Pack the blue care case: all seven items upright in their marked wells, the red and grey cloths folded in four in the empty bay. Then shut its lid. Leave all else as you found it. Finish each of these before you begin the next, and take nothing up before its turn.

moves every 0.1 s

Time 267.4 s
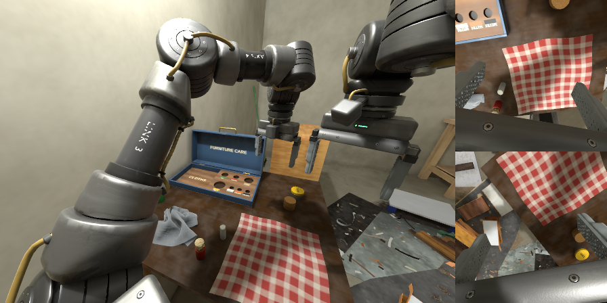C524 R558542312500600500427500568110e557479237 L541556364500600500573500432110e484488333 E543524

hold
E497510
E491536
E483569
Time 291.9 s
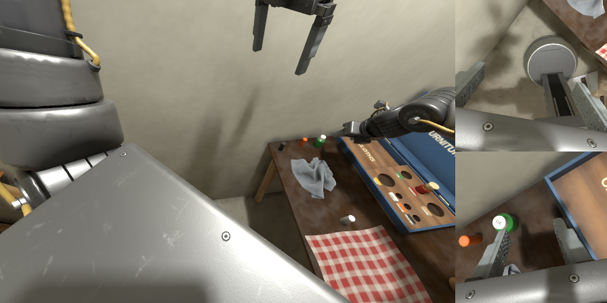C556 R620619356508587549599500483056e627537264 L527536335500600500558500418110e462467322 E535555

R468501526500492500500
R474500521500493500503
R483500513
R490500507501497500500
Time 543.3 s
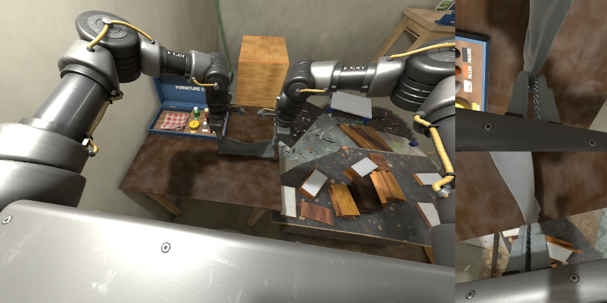C557 R553631349500600498516502599002e598537319 L493631359499600498484498401009e441535342 E508556

R497500471497499500500 L495500469
R497500471497499501500 L495501468497499500500
R496500471497499501500e507498497 L496501469497498500500
R496501471497499501500 L495501469497498500500
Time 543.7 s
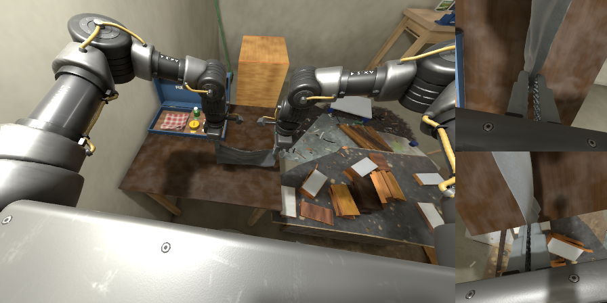C557 R551631339500600495515505599002e601537317 L491631348499600495486495401009e437536342 E508556

R496502471497499500500 L496502469497499501500e496500500
R497504470496499500500 L495504469496500501500e497501500
R497506469496499501500 L496506469496500501500
R496507470496500501500 L496507470495500500500
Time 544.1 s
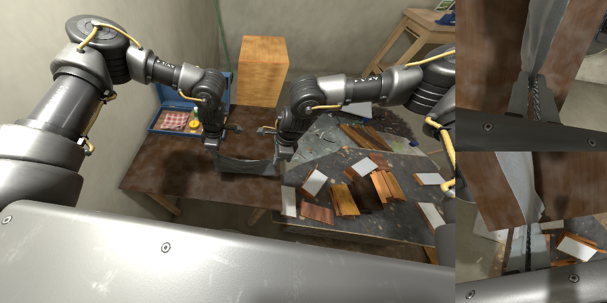C557 R550632326499599490513510599002e603538317 L489632334498600490487490401009e436537342 E508556

R496511475495500501500 L497511474495500500500
R497514483494500501500 L497514483494500501500
R500516499494500501500 L499516499494500501500
R502515515495500500500 L502515515495500501500
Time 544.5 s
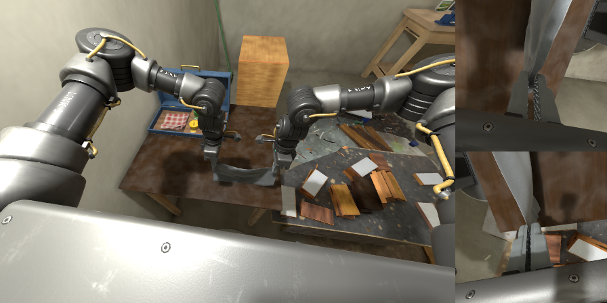C557 R549638322498598483513517598002e603542317 L488638330497598483487483402009e436542343 E508556

R504513524495500500500 L504513524495500500500
R504511527496500501500 L504511527496500500500
R504511527496500501500 L503511527497500500500
R504514525497500500500 L503513525497500501500
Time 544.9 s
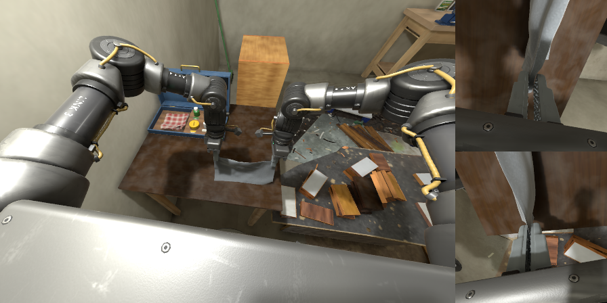C557 R551643332497597476513524596002e599546319 L490643340497597477487477404009e439546343 E508556

R503516525497500500500 L503515525497500501500
R503517524497500500500 L503517525497500501500
R503518523497500500500 L503518524498500500500
R503519522498500500500 L503520522498500500500
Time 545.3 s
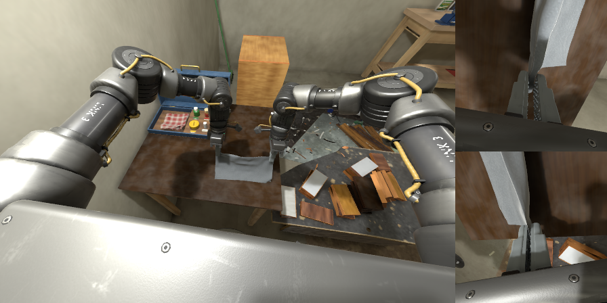C557 R552649341497596472513528595002e591551321 L491649350496596473487473405009e446550342 E508556

R503521520498500501500 L503521520498500500500
R503523519498500501500 L503523519498500501500
R503524519498500500500 L503523518498500501500
R502523518498500500500 L503523517498500500500
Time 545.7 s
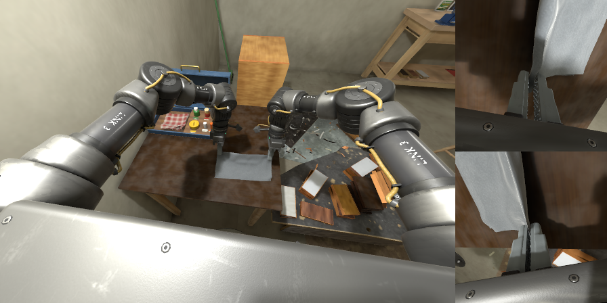C557 R553659349496595469513531594002e581558323 L492658357495595469487469406009e457558340 E508556

R501520515 L502521515
R501516511499500500500 L501516512499500500500
R501511507 L501511508
R501507505 L501506505
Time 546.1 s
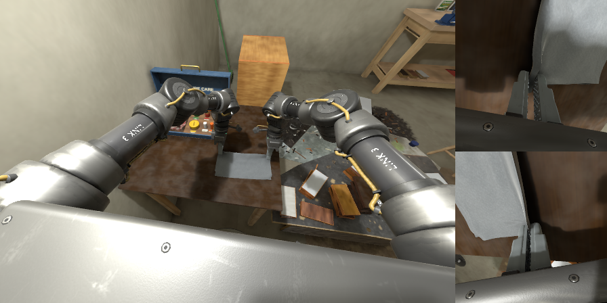C557 R554664353496594467513533594002e570565323 L493664361496595468487467406009e467566337 E508556

hold
hold
hold
hold
hold
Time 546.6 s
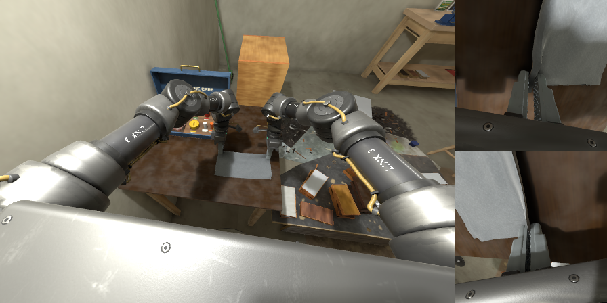C557 R554665353496594467513533594002e569566323 L493665362495595468487468406009e468567336 E508556

R500500501501500500504 L500500500501500500504
R500500502502500500513 L500501501502500500510
R501500503504500499500 L500501502504500500508
R502499505506500499510 L500500504506500499509
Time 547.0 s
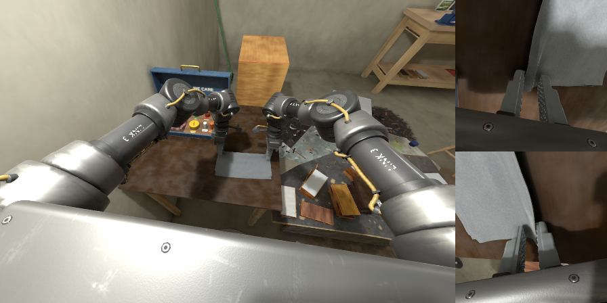C557 R554665354496595470513530594015e571566323 L493665362495595470487470405018e466566337 E508556

R502497510510500499500 L501497509510500499500
R503493515514500498504 L502492513514500498514
R503483513515500498500 L503482512515502497500
R504473507513500499500 L503474507513504497503
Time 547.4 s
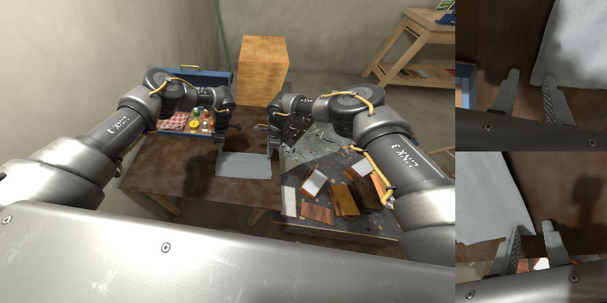C557 R555663358499599483513517598029e581560323 L493663366497599484487484402031e456561340 E508556

R507470498509500499500 L505473501509509498500
R511473491506500499500 L507480496505513499500
R514477487 L510486493503518499500
R515479485502500500500 L512490492502520499505
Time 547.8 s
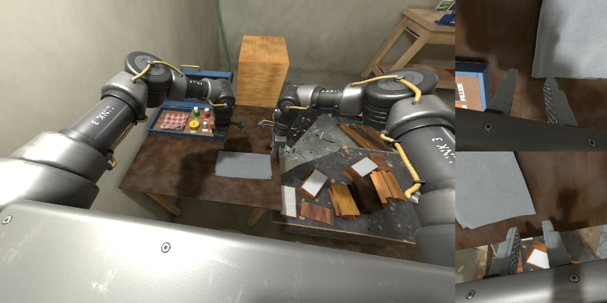C557 R559651357500600496513504599029e594551321 L496654366499600496470496405034e452553342 E508556

R515481484 L512491491501521499500
R515480483501500500500 L512492490501521499500
R515480483501500500500 L512491490501522499500
R516480483 L512491491501522499504e509486499
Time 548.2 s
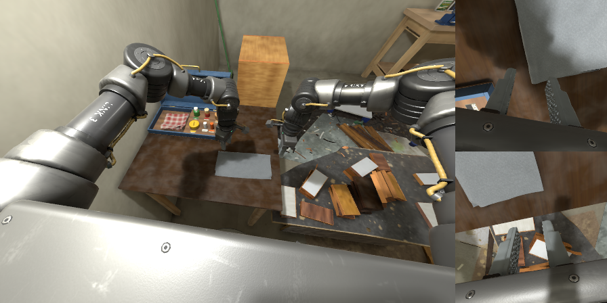C557 R564644350500600498513502599029e605544317 L501650362499600498444498417039e454548341 E508556

R516481483501500500500 L512492491501521500500e510487499
R515481484501500500500 L512492491501521500500e510488498
R512482483501500500500 L512495489501521500500e509491498
R509480484 L513495490500521499504e511490497
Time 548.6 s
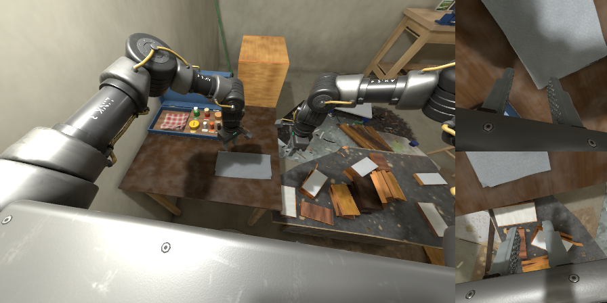C557 R570636344500600500513500599029e613538312 L505647359499600500422499437043e458544341 E508556

R505482483 L514499488500521499500
R503484483 L514501488500521500500
R502484483 L515502488500521500500
R503484483 L515502488500521500503
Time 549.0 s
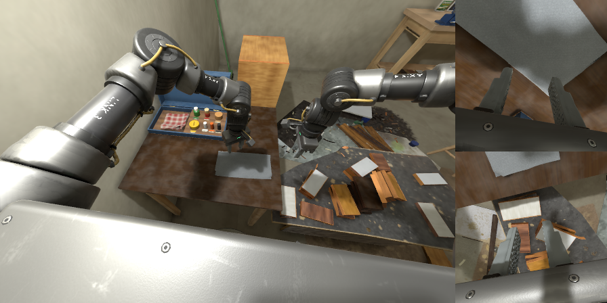C557 R572629337500600500513500599029e619534308 L511647354500600500407500462047e463542339 E508556

R502483483 L516502488500521500500
R502483483e507485492 L516502487500521500500e512505497
R502483483 L515502487500521500500e511505497
R502484483 L514503488500520500500
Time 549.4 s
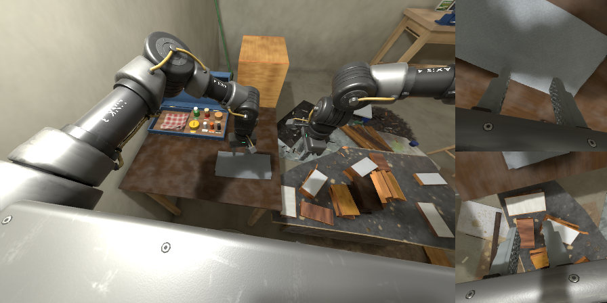C557 R573623330500600500513500599029e622529305 L517648349500600500400500491050e468543338 E508556

R502487485 L512503490500518500500
R502489488 L511502491500514500503e509502497
R501492492 L507501494500510500500e503507499
R500495496 L504501496500506500500e501506500
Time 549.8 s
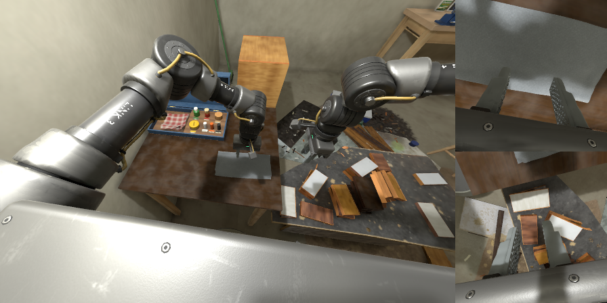C557 R574618326500600500513500599029e624525302 L522649346499600500401499511053e472544336 E508556

L501500499e499503501
hold
L500500500500500500500
hold
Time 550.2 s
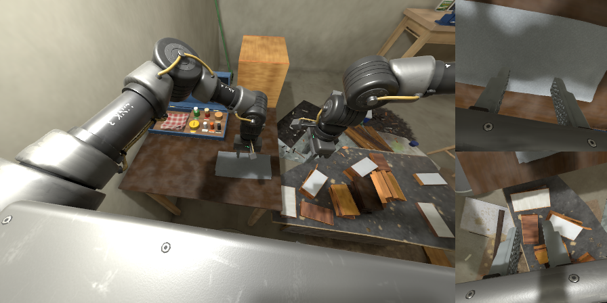C557 R574618325500600500513500599029e624525302 L522649345500600500401499514053e472545336 E508556

hold
hold
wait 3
R499499499
hold
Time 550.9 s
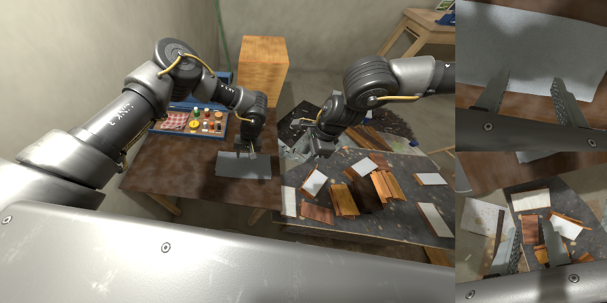C557 R573618325500600499513500599029e624525302 L522649345499600500401499514053e472545336 E508556

hold
R500500500
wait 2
L500501500
L500503500
L500507500
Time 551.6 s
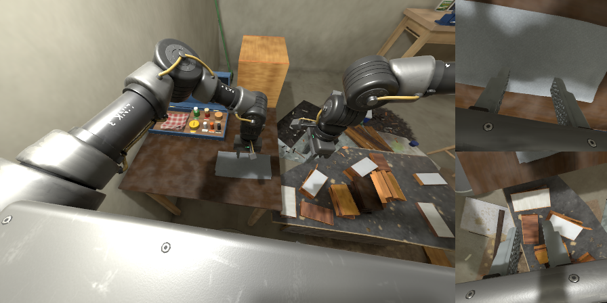C557 R573618325500600500513500599029e624525302 L522650345499600500401499514053e472545336 E508556

L499511500
L499516500500499500500
L500519500
L501520500e500519498
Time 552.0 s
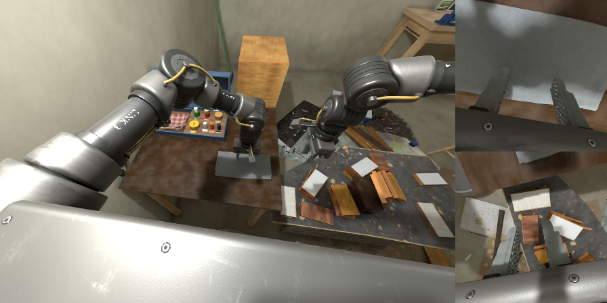C557 R573618325500600499513500599029e624525302 L522657345499600500401499513053e473550336 E508556

L500520499500499500500e498524499
L500520500
L499520500
L500517500
